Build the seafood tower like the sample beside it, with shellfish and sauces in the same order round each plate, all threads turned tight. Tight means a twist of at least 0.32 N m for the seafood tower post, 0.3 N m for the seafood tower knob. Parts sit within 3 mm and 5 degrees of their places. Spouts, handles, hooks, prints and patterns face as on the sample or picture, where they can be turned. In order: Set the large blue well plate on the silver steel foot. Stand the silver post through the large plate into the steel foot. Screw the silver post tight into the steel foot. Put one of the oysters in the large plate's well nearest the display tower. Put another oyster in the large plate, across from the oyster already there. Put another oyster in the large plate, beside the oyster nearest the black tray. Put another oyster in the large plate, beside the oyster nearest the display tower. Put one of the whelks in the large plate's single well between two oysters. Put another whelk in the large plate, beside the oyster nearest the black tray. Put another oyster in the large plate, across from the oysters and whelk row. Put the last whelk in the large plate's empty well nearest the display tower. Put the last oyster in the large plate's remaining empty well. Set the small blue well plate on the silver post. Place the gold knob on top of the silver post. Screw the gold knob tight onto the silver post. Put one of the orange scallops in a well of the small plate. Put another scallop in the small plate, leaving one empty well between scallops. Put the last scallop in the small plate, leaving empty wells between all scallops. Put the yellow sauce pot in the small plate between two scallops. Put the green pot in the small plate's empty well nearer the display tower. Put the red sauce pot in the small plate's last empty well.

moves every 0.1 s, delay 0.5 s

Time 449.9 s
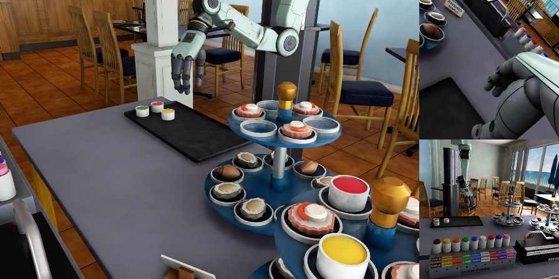C525 R485583525500600499451499413065t519514648i531598650m508598650r487549579e567558589

R477525541
R479525538501499500500
R482524533
R487521525
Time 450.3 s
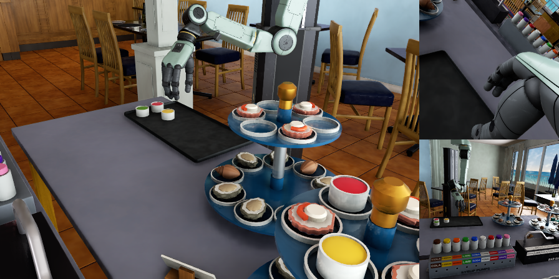C525 R475594543500600499451499413065t519514648i531598650m508598650r487549579e566559594

R492517516
R496511507
R499504502
hold
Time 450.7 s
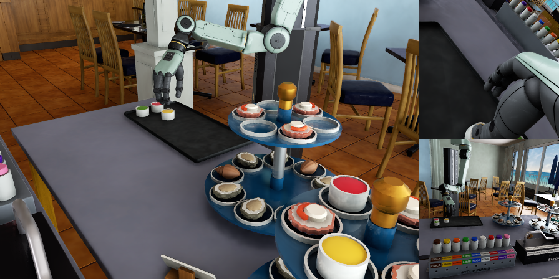C525 R465606561500600499452499412065t519514648i531598650m508598650r487549579e561557597

hold
hold
R501505500t500504500i500497500m500496500
R501511500t500506500i500495500m500495500
